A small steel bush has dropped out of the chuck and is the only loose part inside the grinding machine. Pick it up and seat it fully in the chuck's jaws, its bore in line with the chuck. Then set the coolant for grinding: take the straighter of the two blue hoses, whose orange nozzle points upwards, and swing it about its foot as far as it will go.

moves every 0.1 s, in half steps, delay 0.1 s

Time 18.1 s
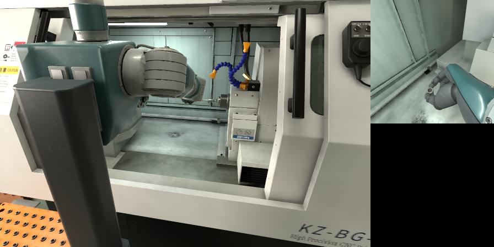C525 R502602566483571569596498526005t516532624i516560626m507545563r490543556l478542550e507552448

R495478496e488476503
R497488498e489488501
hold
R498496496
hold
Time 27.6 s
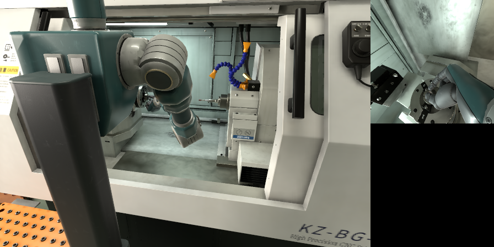C525 R449592541444478580493597522001t515533624i517554624m507544566r490541559l478541553e502585418

R497514500497502490500
R494508501t499505500i499504501
R492504501t499508499m500500502r500500502
R490502500t499509498m500500502
R490502500t499510497r500500501l501499501
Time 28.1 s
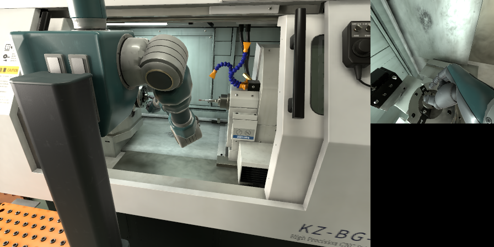C525 R449594541444482581498598521009t516527626i516560626m506543573r490540565l478540559e501585419

Rt498511497
Rt497511497
R497500498500500500500t496512497
Rt496513496
Rt496512496
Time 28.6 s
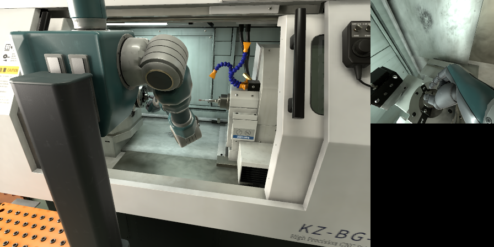C525 R449593541444481581498598521006t517530625i515560626m506543574r490540566l479539560e500585419

Rt496512496
R494506498
Rt495512496
R497512495497498498500
R497518495t495513496
R497520495
R492518494
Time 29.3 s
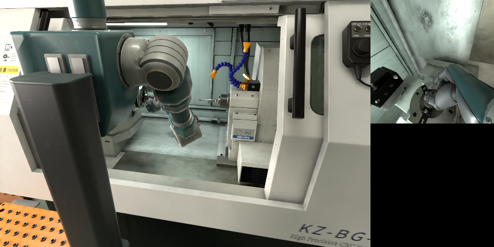C525 R449593542444482581498598521007t516529625i515560626m506543574r490540566l479539560e501584419

R489514494t496517495
R488514496t495518494
R488514496t495519494
Rt495520494
Rt495521493
Rt495522493
